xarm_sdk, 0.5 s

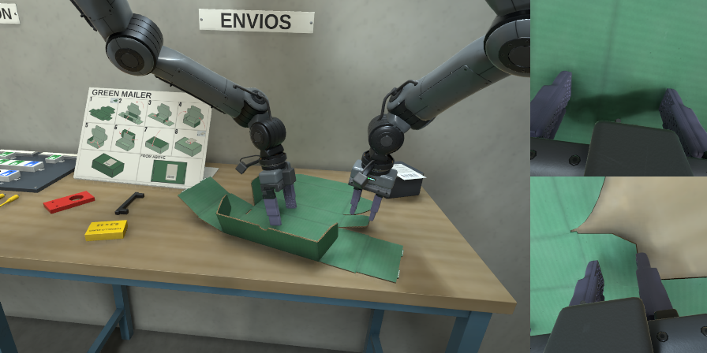R 454 -253 47, 14 10 -98, -2 -99 -11, 36. L 408 -61 18, -1 -25 -97, -100 2 0, 94. Base. Camera -318 -326 435, 84 37 -38, 42 -91 3
right.set_servo_cartesian([453.5, -252.5, 47.2, -173.7, -7.8, -2.3])
right.set_gripper_position(326)
left.set_servo_cartesian([408.3, -60.9, 17.8, 180.0, -14.7, -91.3])
left.set_gripper_position(846)
base.move(0.0, 0.0, 0.0)

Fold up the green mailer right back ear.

right.set_servo_cartesian([452.7, -256.6, 19.9, -173.3, -8.0, -2.4])
left.set_servo_cartesian([407.9, -59.7, 9.0, 180.1, -15.0, -91.1])
base.move(0.0, -0.1, 0.0)
